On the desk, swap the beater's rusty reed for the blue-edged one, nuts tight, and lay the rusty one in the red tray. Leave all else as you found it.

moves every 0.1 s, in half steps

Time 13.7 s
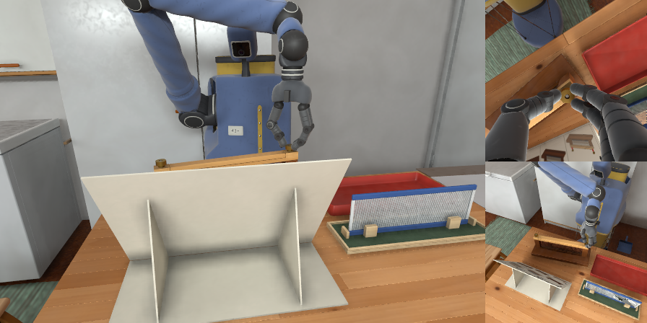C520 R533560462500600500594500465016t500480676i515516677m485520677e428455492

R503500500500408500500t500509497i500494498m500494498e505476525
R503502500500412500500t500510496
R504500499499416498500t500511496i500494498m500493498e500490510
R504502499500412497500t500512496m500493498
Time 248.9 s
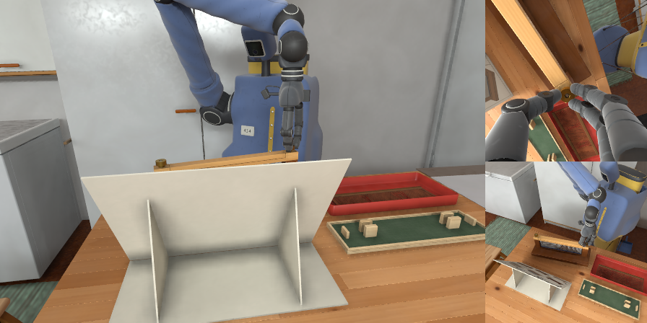C520 R533561461501600499541500591014t500480676i515517677m485516677e440446518

R501502504501598502500
R504502505501594502500e489522478
R504500505498590501500
R504500505498588501500e496506493
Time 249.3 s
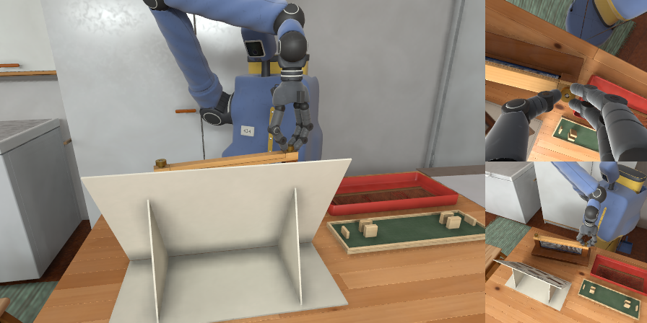C520 R533561461500600499592500540014t500480676i515517677m485516677e436451513

R504502505501590502500
R504502505501594502500e493516482
R504502505500596500500
R505502506500596500500e491522479
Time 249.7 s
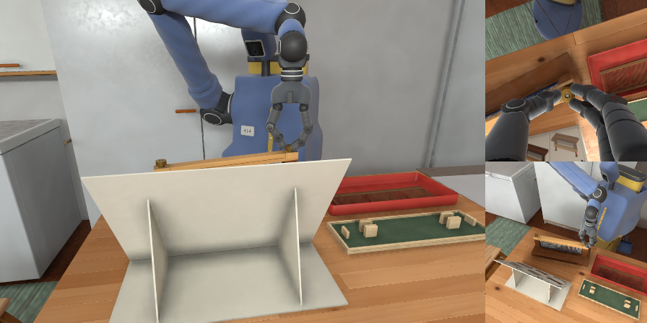C520 R533561461500600500595500469014t500480676i515516677m485516677e435455509

R505502503500596500500e493520479
R505502503501598502500
R505502503501580502500
R505502503500540500500
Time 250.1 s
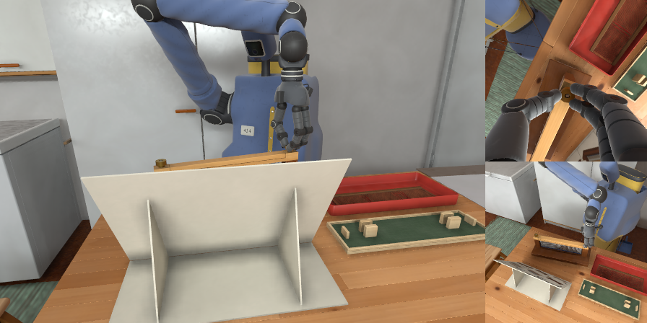C520 R533561462500600500554500416014t500480676i515516677m485517678e433460504

hold
hold
R503500500t500519492i500487494m500484494e507484515
Rt500507497i500495498m500494498e511478522
